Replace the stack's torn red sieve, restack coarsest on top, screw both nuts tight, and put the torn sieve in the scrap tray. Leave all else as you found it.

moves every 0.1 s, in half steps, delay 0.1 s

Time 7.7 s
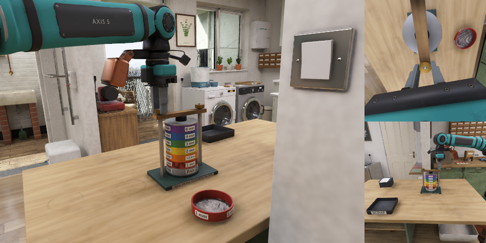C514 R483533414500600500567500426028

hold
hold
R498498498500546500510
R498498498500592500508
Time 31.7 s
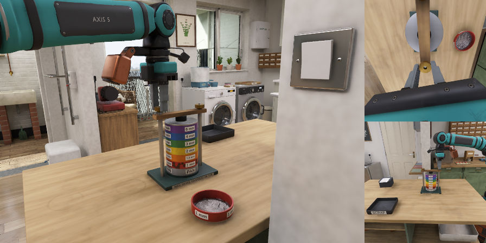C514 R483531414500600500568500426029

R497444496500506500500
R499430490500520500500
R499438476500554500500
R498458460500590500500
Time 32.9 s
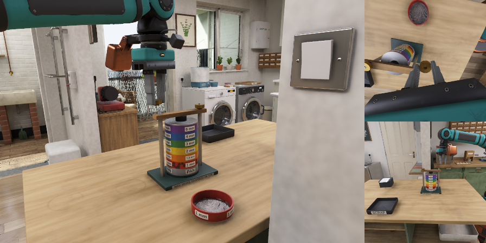C514 R482525395500600500428499430029

R497530438500642500500
R497530438500642500500
R497530438500642500500
R497536440500640498500
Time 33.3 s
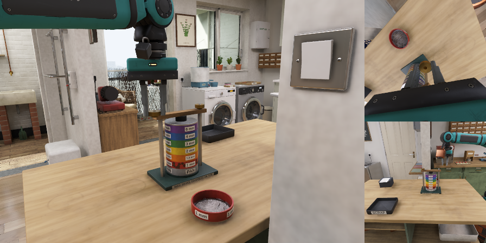C514 R482530385499600500400499505029

R498556442500636498500
R496584446500626498500
R498618456500602498500
R497642466500574500500
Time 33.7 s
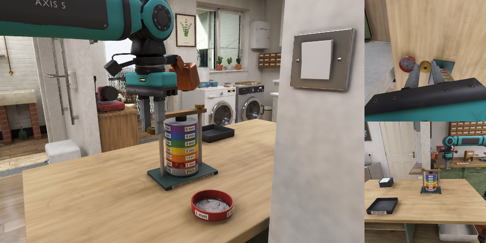C514 R482541375500600500431499573029

R497656478500550500500
R498658484500536500500
R498648488500524498500
R499630492500516498500
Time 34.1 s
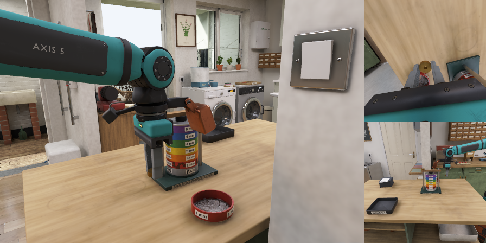C514 R482567372499600500457500590029

R497598494
R497566496
R498534498
R498512498
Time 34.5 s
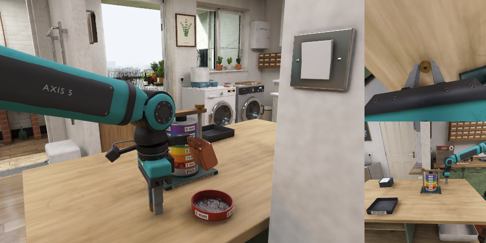C514 R482583371500600500461500592029

hold
hold
R498498498500500500515
hold
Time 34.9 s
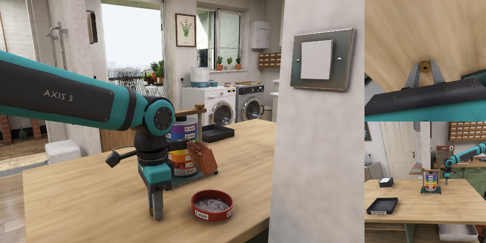C514 R482584371500600500461500592037

hold
hold
R500496500500502500500
R500486500500506500500
R500470500500514500500
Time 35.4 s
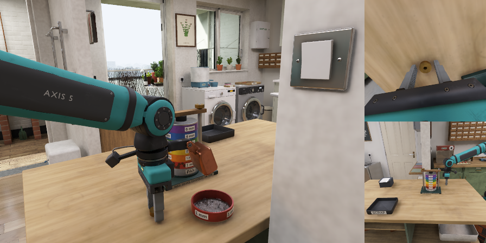C514 R482584371500600500462500593044

R501444504500530500500
R504418512500544500500
R515396532500560500500
R526386555500570500500
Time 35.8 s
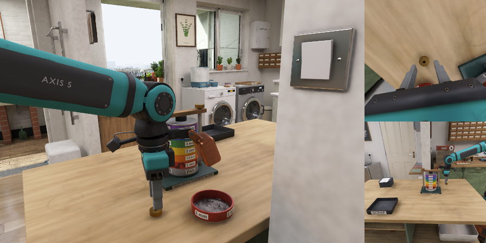C514 R483573373500600500483500599044

R537380575500578500500
R541380585500580500500
R543376589500582500500
R543376591500582500500
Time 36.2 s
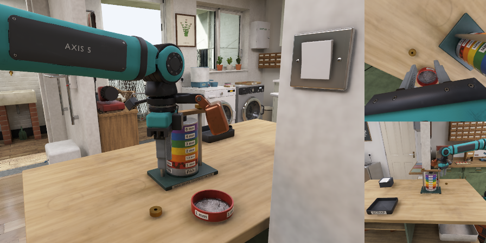C514 R490553386500600500528500596044

R546380594500584500500
R549386598500584500500
R552398608500584500500
R555410615500584502500
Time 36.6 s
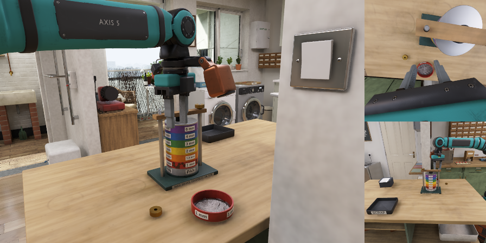C514 R498534402500600500570500572044

R556426619500580502500
R557440617500576502500
R552462608500568500500
R546484596500562500500
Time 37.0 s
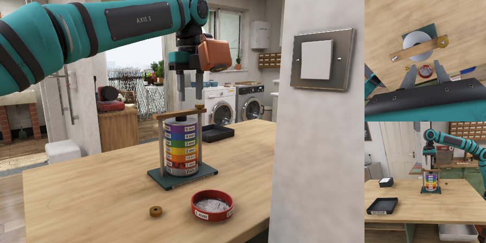C514 R507523421500600500594500535044

R533504574500548500500
R524514551500534500500
R512514527500520500500
hold
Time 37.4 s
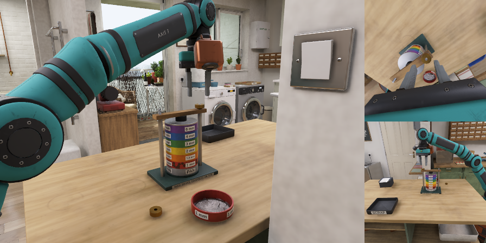C514 R512524432500600499599500512044

hold
hold
R498506500502506500500
R498516500502514500500
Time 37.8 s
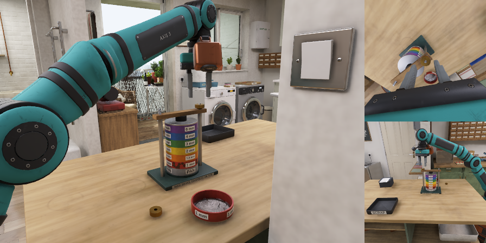C514 R513525432500600500600500510044

R498528498500530500500
R498538498500544500500
R498538498500544500500
R498530498500536500500
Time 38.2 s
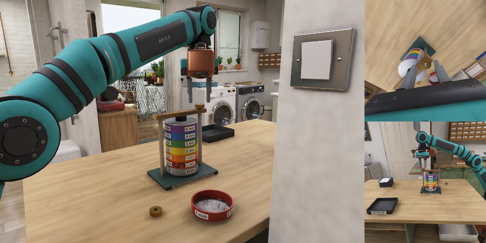C514 R513531432500600500599500489044

R498514498500522500500
R498504498500510500472
R500500498
hold
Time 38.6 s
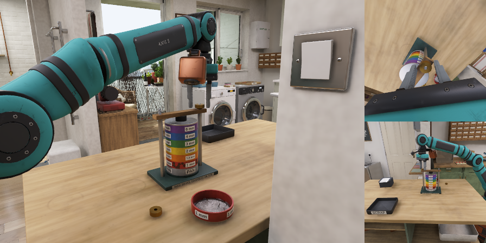C514 R513533432500600500598500480044

hold
hold
hold
R498498498500494500500
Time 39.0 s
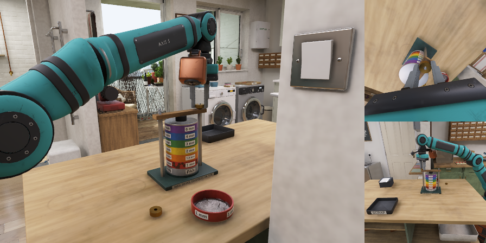C514 R513533432500600500598500480029

R498498498500456500500
R498498498500410500500
R498496498500376500500
R498496498500362500500
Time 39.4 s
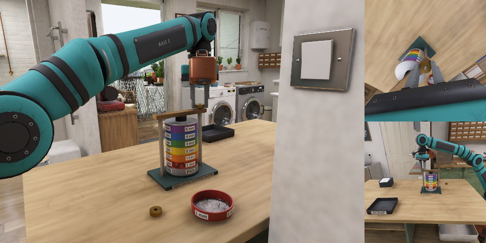C514 R513533432500600500598500519029

R498496498500358500500
R498496498500358500500
R498496498500358500500
R498496498500358500500
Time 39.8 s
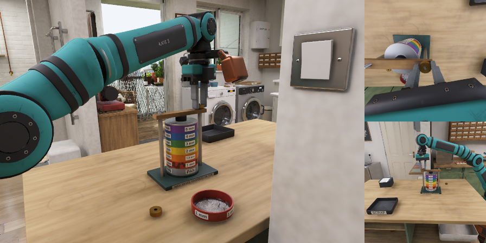C514 R513533432500600500554500584029

R498496498500358500500
R498496498500358500500
R498496498500358500500
R498496498500358500500
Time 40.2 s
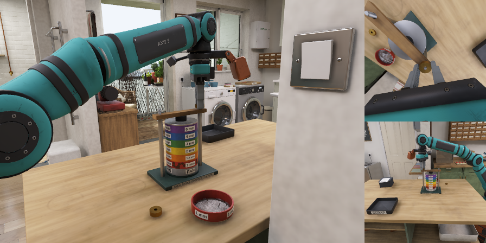C514 R513533432500600500475500597029

R498496498500358500500
R498498500500358500500
R498498500500358500500
R498498500500358500500
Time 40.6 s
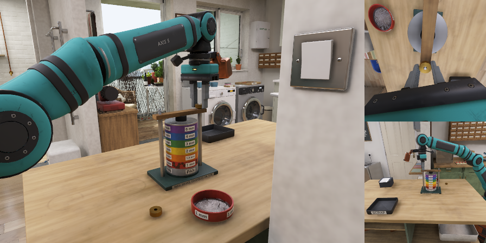C514 R513533432500600500412500548029

R498496500500358500500
R498496500500358500500
R498496500500358500500
R498496500500358500500
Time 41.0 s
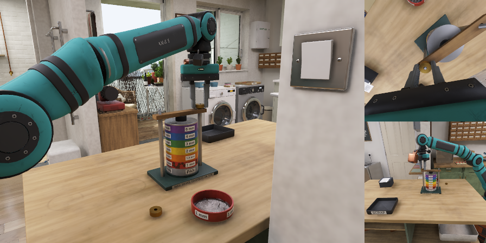C514 R513533432500600500405500469029

R498496500500358500500
R498496500500358500500
R496496501500358500500
R496498499500356500500
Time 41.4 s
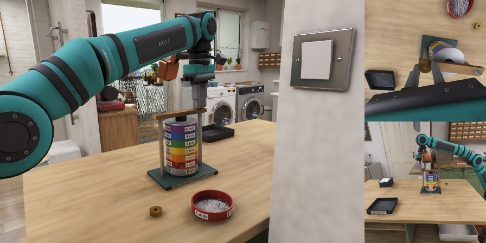C514 R513533432500600500458500409029

R496498499500356500500
R496498499500364500500
R496498499500404500500
R496498499500448500500
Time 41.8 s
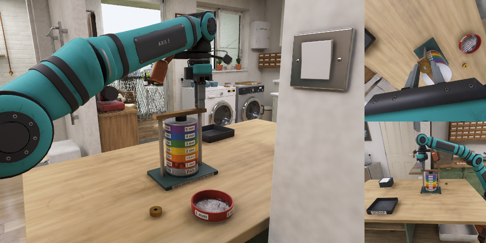C514 R513533432500600500532500405029

hold
hold
hold
hold
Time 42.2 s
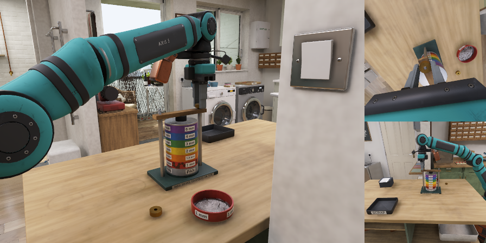C514 R513533432500600500540500408029

R496498499500546500510
R496498499500592500507
R498498498500628500500
R500496498500640500500
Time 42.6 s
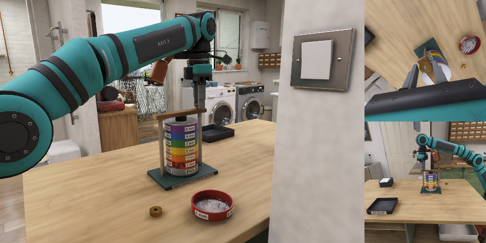C514 R512533432500600500502500400036

R500498498500642500500
R498498498500644500500
R498498498500642500500
R498496498502642500500
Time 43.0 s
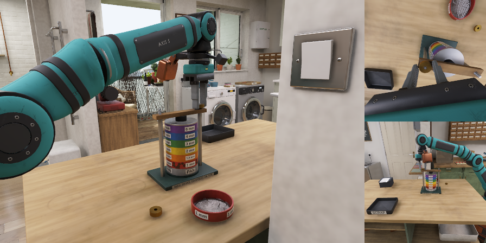C514 R513533432500600499428499431036

R498496498502642500500
R498496498500642500500
R498498498500642500500
R498498498500642498500
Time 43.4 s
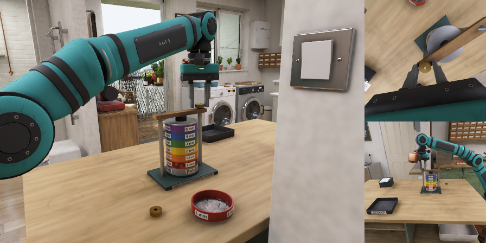C514 R513533432499600500400499505036

R498498498500642498500
R497496496500642498500
R498498498500642500500
R500498498500644500500
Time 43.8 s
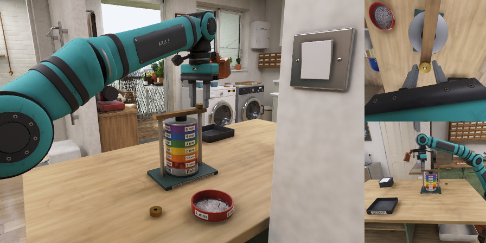C514 R513533432499600500436500576036

R498496498500644500500
R498496498500642500500
R498498498498642500500
R498498498498642500500
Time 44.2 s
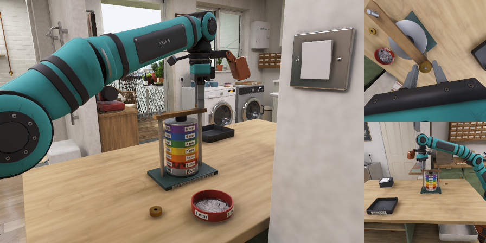C514 R512533432499600501512499599036

R500498500498634500500
R498498500498596498500
R498496498500546498480
R498498498500474500500
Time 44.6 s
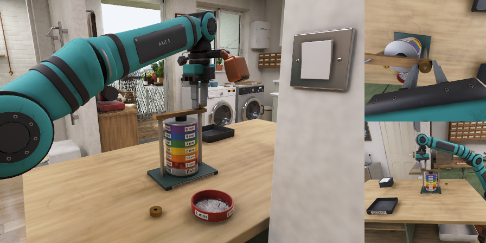C514 R513533432500600500567500574028

R498496498500414500500
R498496498500376500500
R498496498500360500500
R498496498500358500500
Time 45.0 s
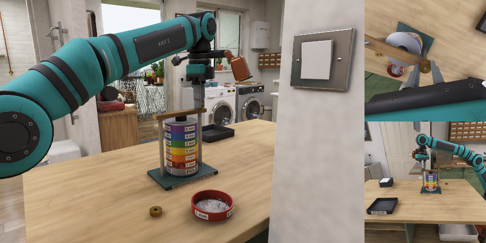C514 R512533432500600500516500599027

R500496498500358500500
R500496498500358500500
R498496500500358500500
R498496500500356500500
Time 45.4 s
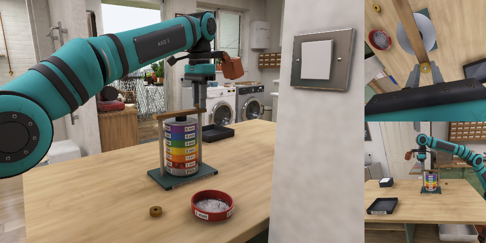C514 R513533432500600500439500579027

R498496500500356502500
R498496500500358502500
R498496500502358502500
R498496500502358502500
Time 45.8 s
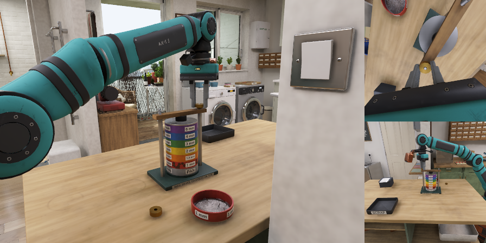C514 R513533432500600499400500509027

R498496500502358502500
R498496500502358502500
R496496501500358502500
R496496501500356502500
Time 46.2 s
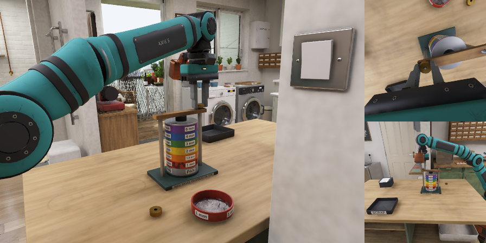C514 R513533432500600500425500433027

R496496501500356502500
R496496501500358502500
R496496501500358502500
R496496499500366502500
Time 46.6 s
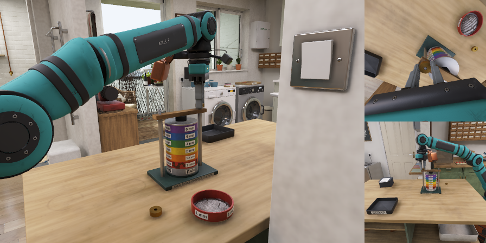C514 R513533432500600500498500400027

R496496499500402500500
hold
hold
hold
